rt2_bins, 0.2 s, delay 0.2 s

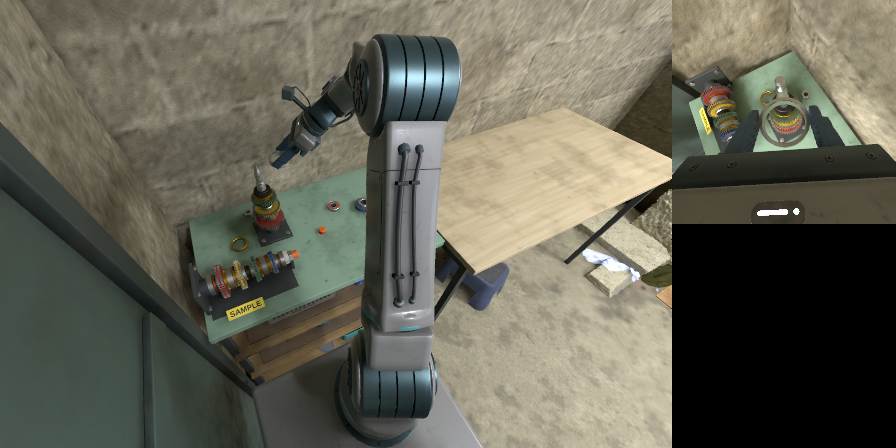R 623 -9 304, 30 65 -70, 91 -42 0, 59. Camera -6 117 747, 60 -28 -75, -42 -91 0

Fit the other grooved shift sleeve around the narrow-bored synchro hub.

0 134 143 126 129 128 130 142
